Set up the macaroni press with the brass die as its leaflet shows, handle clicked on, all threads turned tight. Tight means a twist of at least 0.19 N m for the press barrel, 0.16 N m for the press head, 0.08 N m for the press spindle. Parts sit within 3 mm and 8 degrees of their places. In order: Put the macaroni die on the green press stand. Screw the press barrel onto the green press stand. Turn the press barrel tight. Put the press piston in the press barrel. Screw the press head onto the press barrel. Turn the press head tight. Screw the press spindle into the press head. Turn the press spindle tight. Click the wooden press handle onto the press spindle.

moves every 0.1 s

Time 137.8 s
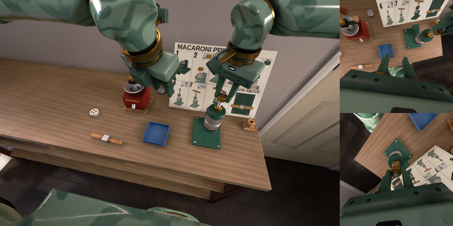C552 R539577322500600500426500567027e599514281 L497564318521594528581500441034e413513311

hold
hold
R499500500500507500500
R499500500500527500500
R499500500500545501500
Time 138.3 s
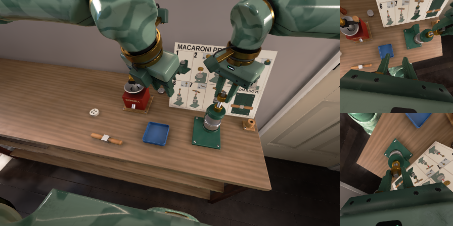C552 R539577322500600500439500579027e599514282 L497564318521594528581500441034e413513311

R499500500501553501500
R499501501501555501500
R499501501501555501500
R499501502502554501500
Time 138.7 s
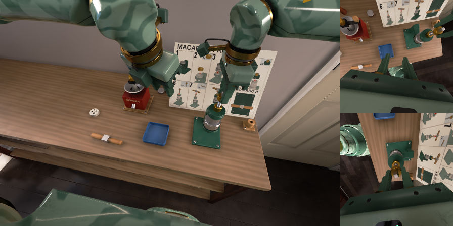C552 R539577322501600499514501599027e599517282 L497564318521594528581500441034e413513311

R499501502502554501500
R499501502502555501500
R499501503503555501500
R499501503502555500500
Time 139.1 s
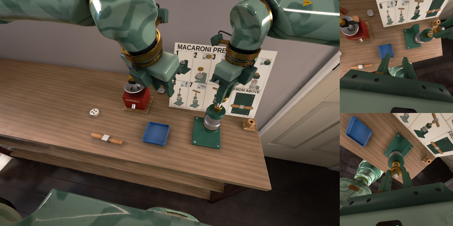C552 R539577322500600498575501566027e600520283 L497564318521594528581500441034e413513311

R500501503502555500500
R500501503502555500500
R500501503502555500500
R501501503502554500500
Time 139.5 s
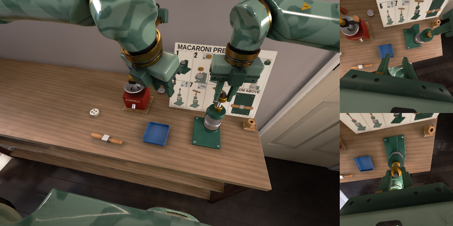C552 R539578322500600499598500480027e601524284 L497564318521594528581500441034e413513311

R501501503502554500500
R501501503502555500500e501514502
R501501503502555500500
R502501503502553500500
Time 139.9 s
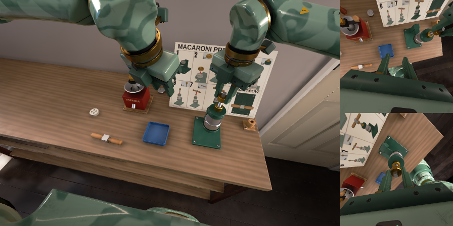C552 R539577322500600499553499415027e601528284 L497564318521594528581500441034e414513311

R502501502502547500500
R502501502502540500500
R502501502502533500500
R502501502502529500500
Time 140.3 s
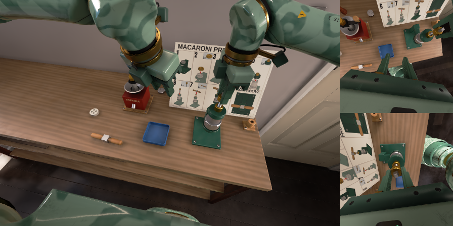C552 R539577322500600499496499400027e600532285 L497564318521594528581500441034e414512311

R502501502501524500500
R502501501501519500500
R502501501502515500500
R502501501501512500500
